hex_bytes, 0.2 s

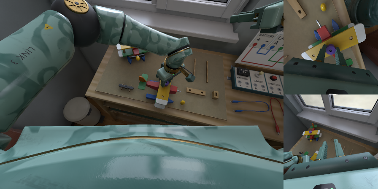R 321 239 388, -35 57 74, 90 1 43, 24. L 119 492 286, 0 100 0, -83 0 -56, 29. Base. Camera 1419, 0 91 41, 100 0 0

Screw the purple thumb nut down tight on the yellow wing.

800800800800800800C898008008008018009B3D33800800800
